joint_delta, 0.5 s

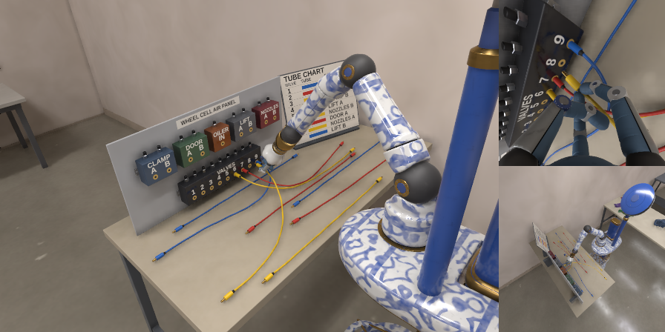R joints 20 40 19 107 57 -7 111, 669 -39 86, 62 0 -78, -78 1 -62, 15, tips 0 28 100, 8 1 142, -10 1 144. Torso joints 577. Base. Camera -201 795 814, 65 -57 -51, -69 -71 -9

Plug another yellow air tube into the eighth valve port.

R282552202384541712542486t500500500i486498493m513500494 B500500500
